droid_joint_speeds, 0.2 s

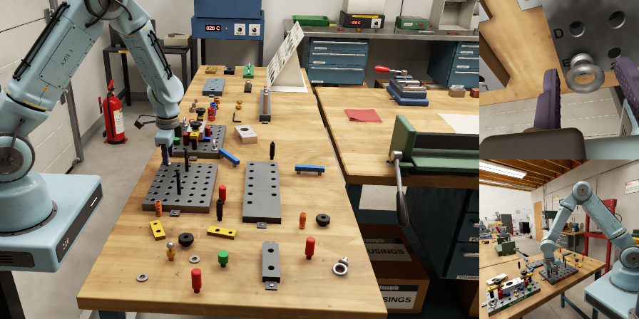R joints -35 34 14 120 -24 31 54, 360 315 42, 0 1 -100, -2 -100 -1, 47. Torso joints 568. Base. Camera 617 -812 600, -4 89 -45, 100 5 2

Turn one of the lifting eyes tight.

[0.15, 0.04, 0.00, -0.07, -0.03, 0.04, -0.15, 0.34, 0.000, 0.000, 0.000, 0.00]
